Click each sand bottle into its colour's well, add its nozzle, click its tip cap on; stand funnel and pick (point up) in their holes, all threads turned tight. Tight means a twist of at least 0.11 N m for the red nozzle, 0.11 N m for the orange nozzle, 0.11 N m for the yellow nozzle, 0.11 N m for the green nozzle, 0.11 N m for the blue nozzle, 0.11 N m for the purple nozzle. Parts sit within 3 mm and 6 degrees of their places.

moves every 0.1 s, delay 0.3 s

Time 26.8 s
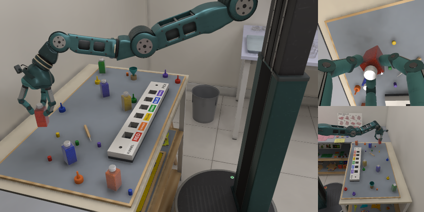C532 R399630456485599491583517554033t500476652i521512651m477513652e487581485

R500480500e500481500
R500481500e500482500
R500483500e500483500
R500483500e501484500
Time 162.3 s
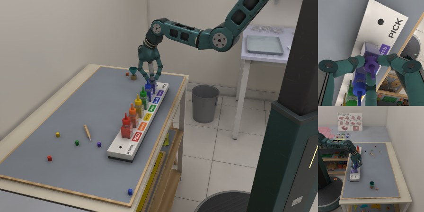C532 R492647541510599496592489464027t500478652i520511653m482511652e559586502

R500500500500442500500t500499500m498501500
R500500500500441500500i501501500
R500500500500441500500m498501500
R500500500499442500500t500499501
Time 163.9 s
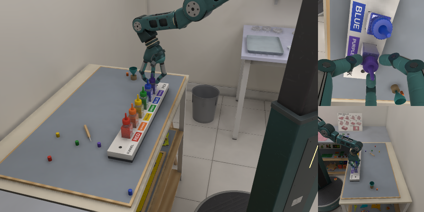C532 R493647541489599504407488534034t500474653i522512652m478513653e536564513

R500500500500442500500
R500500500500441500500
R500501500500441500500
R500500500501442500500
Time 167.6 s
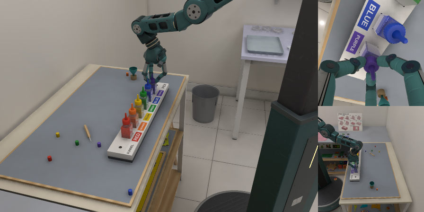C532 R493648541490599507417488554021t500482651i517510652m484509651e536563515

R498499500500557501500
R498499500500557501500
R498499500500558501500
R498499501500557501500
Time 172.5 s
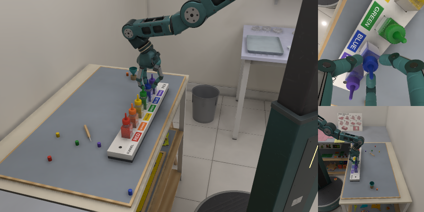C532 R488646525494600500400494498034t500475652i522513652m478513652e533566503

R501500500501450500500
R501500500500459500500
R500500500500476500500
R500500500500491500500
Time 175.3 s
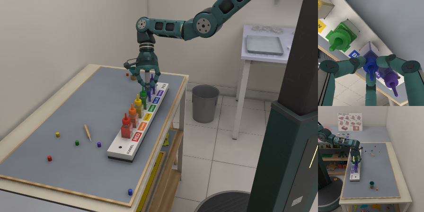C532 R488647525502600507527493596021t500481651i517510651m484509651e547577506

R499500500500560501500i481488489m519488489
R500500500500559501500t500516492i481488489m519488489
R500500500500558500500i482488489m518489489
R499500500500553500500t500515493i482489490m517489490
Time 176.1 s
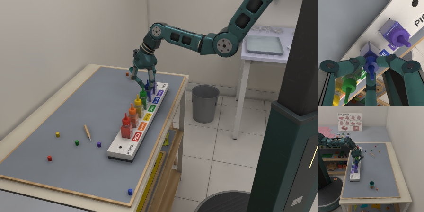C532 R488647525507600499598493481022t500481652i517510651m484509651e561589494

Rt500513494i484489491m515490492
Rt500510496i487492494m512492494
R500500500499500500500t500503499i496497498m504497498
Rt500499500i501500500m500500499
Rt500499500m499501500
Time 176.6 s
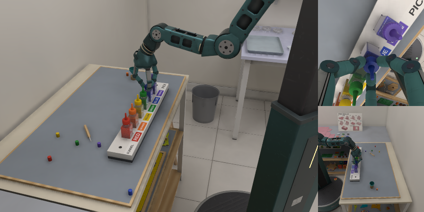C532 R488647525506600499596494472022t500481652i517510652m483510651e562589494

R500500500500498499500t500498500i501501500m499501500
R500500499500484499500t500498500i501501500m499501500
R500500499500467499500t500498500i502501500m498501500
R500501500500453500500
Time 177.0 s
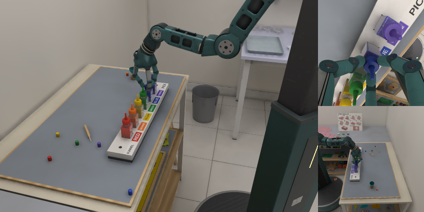C532 R488647525506600498596494473026t500479652i519511652m481511652e562589494

R500501500500445500500
R500500500500441500500t500498500
R500499500500440500500i501501500m499501500
R500500500499439500500t500498500
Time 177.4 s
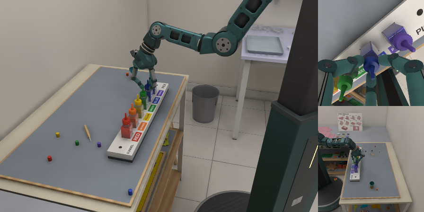C532 R488647525507600503595493531030t500477652i521512652m480512652e559587498

R500500501499440500500
R500499501500441500500m499501500
R500499500500440500500m499501500
R500500500500440500500m499501500
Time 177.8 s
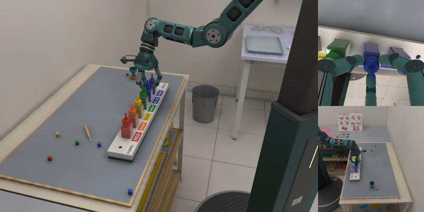C532 R488647525503600507539493592033t500475652i522513652m479512652e550580505

R500500500500440499500m500500501
R500500499500440499500
R500499499500440500500
R500499499500440500500
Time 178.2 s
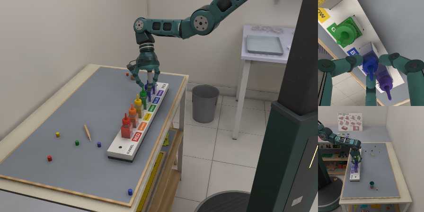C532 R488647525497600507456492590034t500475652i522513652m478513652e539570508

R500499500500441500500
R500500500500440499500
R500500500500440499500
R500500500500440500500
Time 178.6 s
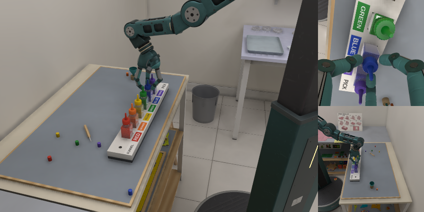C532 R488647525493600502404492526034t500475652i522513652m478513653e533565505

R501500500500442500500
R501500500501448500500
R501500500501456500500
R501500500501474500500
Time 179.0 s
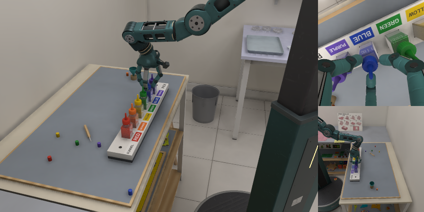C532 R488647525494600495416492446034t500475652i522513652m478513653e538573498

R500500500500490500500
hold
hold
R501501500500501500500t500502501i498499501m503498500
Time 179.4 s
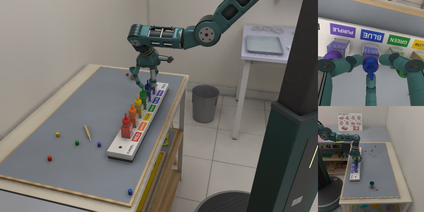C532 R488647525496600494446493416034t500475652i522513652m478513653e543578495

R501500500t500504501i497498501m504497500
R501500500500501500500t500505500i496498500
R500500500500503500500t500506498i494496497m507496497
R500500500500516500500t500502500i498499500m501499500
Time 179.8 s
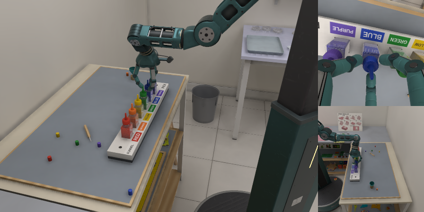C532 R488647525496600494445493417030t500476653i521512653m480511653e543578495

R499500500500532500500t500501500
R499500500500547500500t500501500
R500500500500555500500t500502499
R500500500500559500500
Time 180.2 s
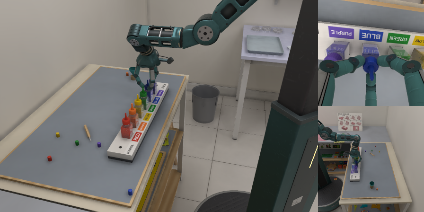C532 R488647525495600495428493431026t500479653i519511653m482510653e540575496

R500500500500560500500t500503499
R500499499500560500500t500503499i498499499
R500499499499559500500
R499500500499560500500
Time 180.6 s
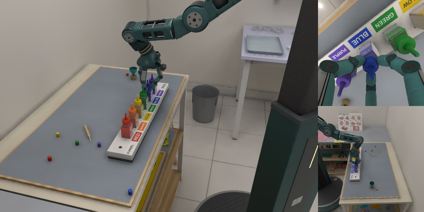C532 R488647525493600501400493505026t500478653i518511653m482510653e532565503

R499500500500560500500i498499499
R500500500500560501500t500503498m501499499
R500500500500559501500t500504498
R499500500500559501500
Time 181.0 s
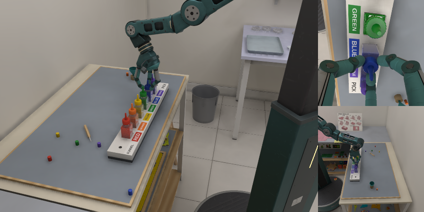C532 R488647525496600506438493578026t500479653i518510653m482511653e535566508

R499500500499560500500i498499499m502499499
R500500500499560500500
R500500500500560500500t500504499
R500500500501560500500m503498499
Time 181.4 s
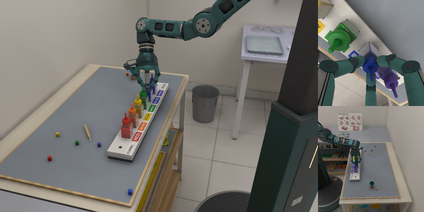C532 R488647525501600507517493598025t500479652i518510652m481511653e547577506

R500500500500560501500
R501500500500559501500
R501500500500558500500m504498498
R500500500500553500500
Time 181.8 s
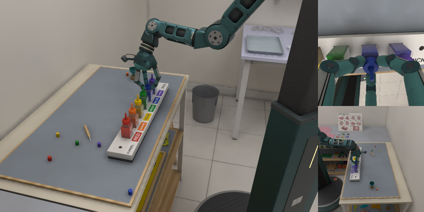C532 R488647525506600504585493552025t500480652i518510652m481511653e557585500

R500500500500544500500m504498498
R500500499501526501500
R500500499501510500500
R500500500500502500500m505497498
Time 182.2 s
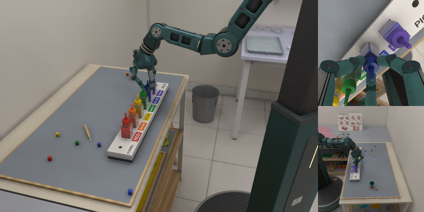C532 R488647525507600498598493481025t500480653i518510652m481511653e561589495

hold
Rt500500498i500500499m502499498
Rt500497499i503502500m499500499
Rt500496499m499501499
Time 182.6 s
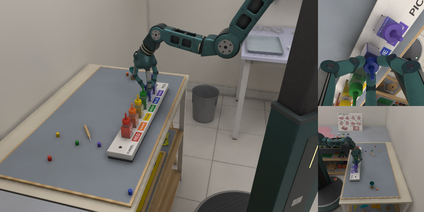C532 R488648525506600498596493472025t500480653i518510652m482511652e562589494

R500499500500501500500t500496500i503502500m498501499
R500499500500498500500t500497501m498501500
R500500499500484500500m498501501
R500501499500467500500
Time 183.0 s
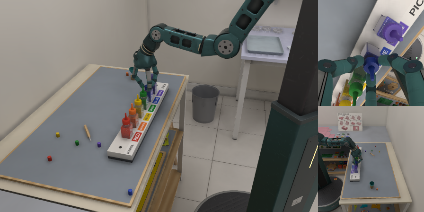C532 R488647525506600498596494471031t500476651i521512652m480512651e562589494

R501500500500453500500
R501500500500445500500
R500500500500441500500
R499500501500440500500
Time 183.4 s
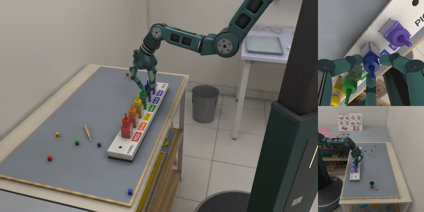C532 R488647525507600501599493511034t500474652i522513652m478513652e561588496

R499500501499440500500
R500500501499440500500
R500499500500440500500
R500499500500440500500
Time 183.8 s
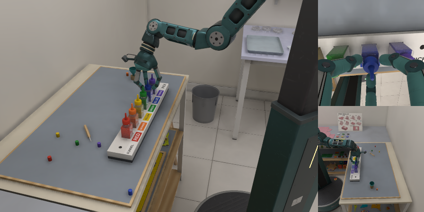C532 R488648525504600506557493582034t500474652i522513652m478513652e553582503

R500499500500440500500
R500500500500441500500
R500500499500440500500
R500499499500440499500
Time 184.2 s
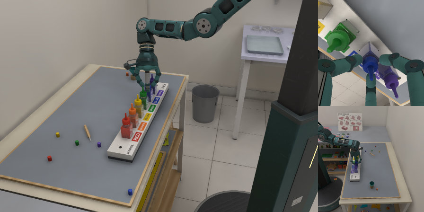C532 R488648525498600507476493597034t500474652i522513652m478513652e541572508

R500499499500440499500
R500499500500440499500
R500500500500440500500
R500500500500441500500
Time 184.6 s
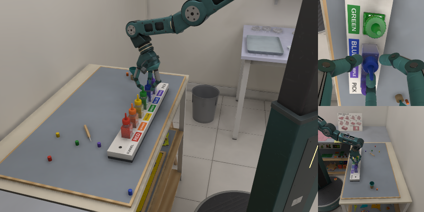C532 R488647525494600503412493546034t500474652i522513652m478513652e532563507

R501500500500440500500
R500500500501441500500
R501500500501447500500
R501500500501457499500
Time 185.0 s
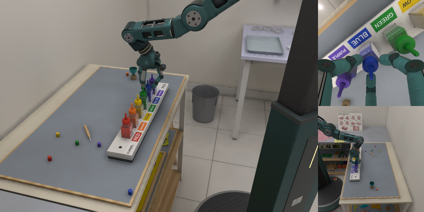C532 R488647525493600497407493464034t500474652i522513652m478513652e535570500

R500500500500474499500
R500500500500490500500
hold
hold
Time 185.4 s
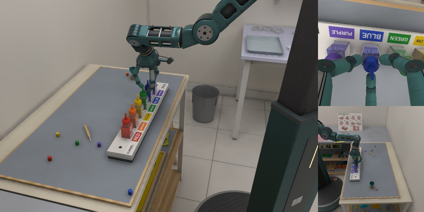C532 R488647525497600495445494417034t500474652i522513652m478513652e543578495

Rt500503500i498499500m502499500
R500501500500501500500t500505500i496498500m504498500
Rt500505500m504498500
R500500500500503500500t500504500i496498500m504498500
R500499499500516500500t500507497i491495496m509495496
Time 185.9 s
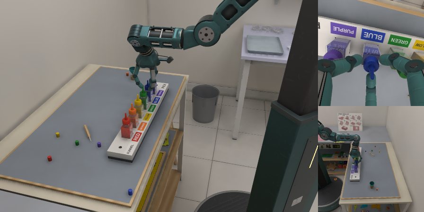C532 R488647525497600495445494416032t500476652i521512652m479512652e543578495

R500500499500531500500t500518490i478487486m522487486
R500500499500545500500t500522488i474485482m527485482
R500499499500553500500t500519490i477487486m523487485
R499498499500557500500t500520490i475486484m525485483
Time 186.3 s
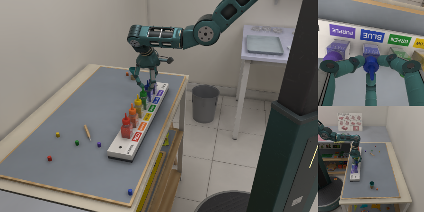C532 R488648525496600495433494426023t500480652i518510652m483510652e540575496

R499498499499558500500t500523487i472484480m529483479
R499498499500558501500t500526485i469482477m532482476
R499498499500558501500t500527484i468481475m533481474
R499498500500558501500t500526484
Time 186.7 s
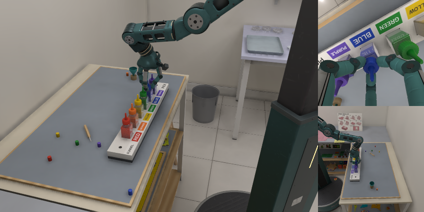C532 R488648525494600500401494491021t500481651i517510651m484509651e532564503

R499498500499558501500i468482476m532481475
R499498500499558501500t500525485
R498498500500558501500
R498498500500558500500
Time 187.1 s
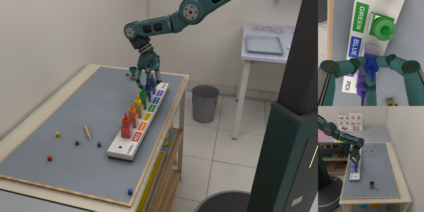C532 R489648525495600505426493567020t500482651i516509651m484509651e535565508

R499498500500558501500
R499498500500558501500
R499498500500558501500
R499498500501558500500
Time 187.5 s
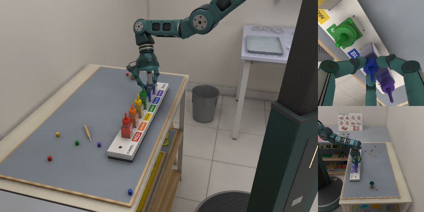C532 R488648525501600506499494600020t500482651i516509651m484509651e546576507

R499498501501558500500
R500498501501557500500
R500498501501557501500
R500498500501551501500t500523487i470483478m530483478
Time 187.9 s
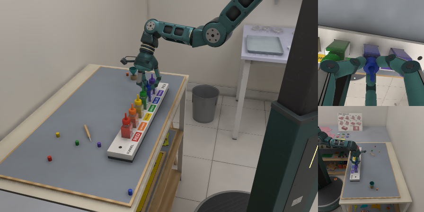C532 R488648525506600504573493569020t500482651i516510651m484509651e556585501

R500497500500542501500t500519490i475486483m525485483
R500497500500526500500t500521488i472484480m528484480
Rt500525486i469482477m531482477
Rt500526485i467481475m532481475
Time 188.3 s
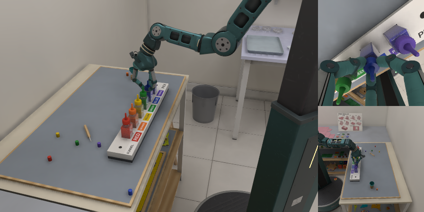C532 R488648525506600500600494500021t500482651i517510651m484509651e562589495

Ri466481474
Rt500524485i467481475
Rt500524486i468482476m531482476
R501497501
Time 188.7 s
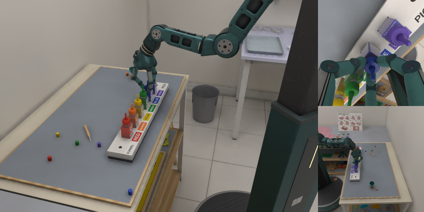C532 R488648525507600499599493486021t500483651i517510651m484509651e562589495

R501496501
hold
Rt500523487i468482477m531483477
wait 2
R501496501500509500500i469483477m530483478
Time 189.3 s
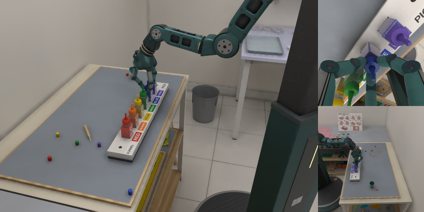C532 R488648525507600499599493486021t500482651i517510652m484509651e562589495

R501496501500515500500
R501496501501513501500t500522487i469483477m530484478
Rm530484479
Rt500522488i469483478m530484479
Ri469483478m530484479
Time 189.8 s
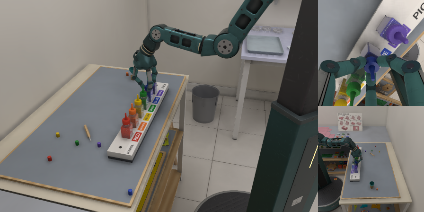C532 R488648525506600498597493475021t500482651i517510652m484509651e562589494

Rt500517491i476487484m524487485
R501496500500501500500t500506497i491495496m509495496
Rt500499500i501500500m499500500
Rt500499500
R501496500500498500500t500499500i501501500m499500500
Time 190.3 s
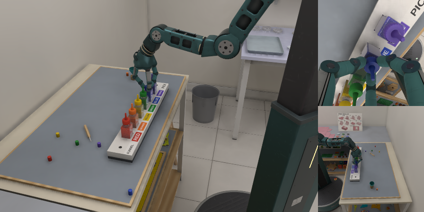C532 R488648525506600498596494472022t500482651i518510652m483510652e562589494

R501489500500485499500t500498499i502501499m499500499
R501479499500469499500
R500471496499455500500t500498500i502501500m498501500
R498468491499447500500t500497501
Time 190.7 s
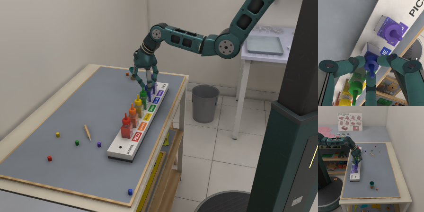C532 R488645525506600499598494480026t500479651i519511652m481511652e562589494

R496477482499444500500i501501501m498501501
R493489473499443500500t500497501i501501501
R492501468499443500500
R492508469498443500500m499501500
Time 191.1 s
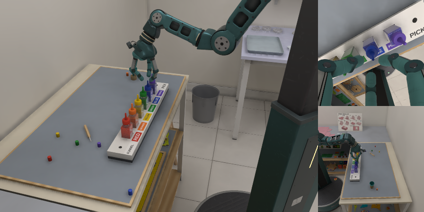C532 R487634522505600503588494547031t500476652i521512652m480512652e558586498

R495519479498443500500
R497527489499443500500
R499527496499443500500
R500520499499443500500
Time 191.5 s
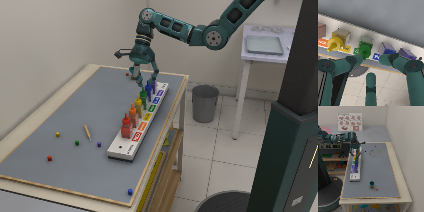C532 R484637510502600505526495596034t500475652i522513653m478512652e549581499

R500511500499443500500
R500504500500443500500
R500500500500443500500
R500499499500443500500
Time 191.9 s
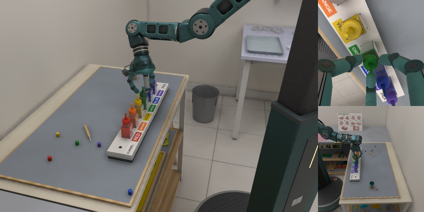C532 R484646509498600504448496585034t500475652i522513653m478513652e536571500

R500499499500443500500
R501500500500443500500
R500500500500443500500
R500500500500443500500
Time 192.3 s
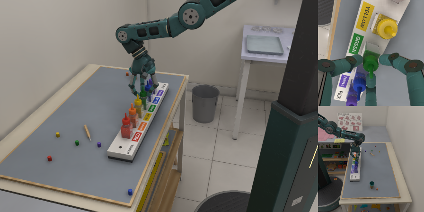C532 R484646509495600500401495511034t500475652i522513653m478513652e529564496

R500500500501443500500
R501500500501444500500
R501500499501450500500
R501500500500459500500
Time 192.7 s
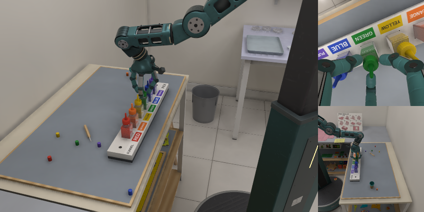C532 R484646509496600497418495443034t500475652i522513653m478513652e535572490

R501500500500476500500
R500500500500491500500
hold
R500500500
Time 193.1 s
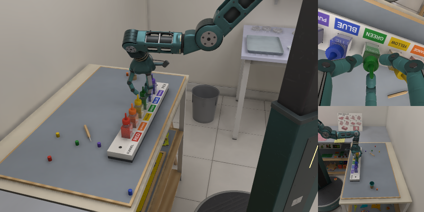C532 R484646509498600496463495407034t500475652i522513653m478513652e543580486

hold
hold
hold
hold
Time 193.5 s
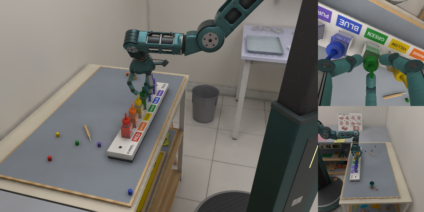C532 R484646509498600496463495407034t500475652i522513653m478513652e544580486

R500501500
R499503500
hold
hold
hold
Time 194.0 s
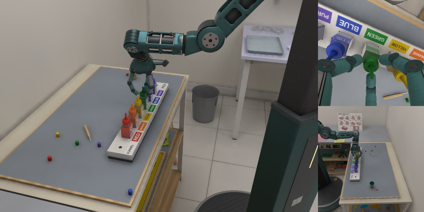C532 R484646509498600496463495407034t500475652i522513653m478513652e543580486

Rt500503500i496498500m503498500
Rt500504500m504498500
R500500500500501500500t500504500m504498500
R500500500500503500500t500504498i493496497m506496497
R500499500500515500500t500512494i483490490m517490491
R500498500500529500500t500513494i482490490m517490491
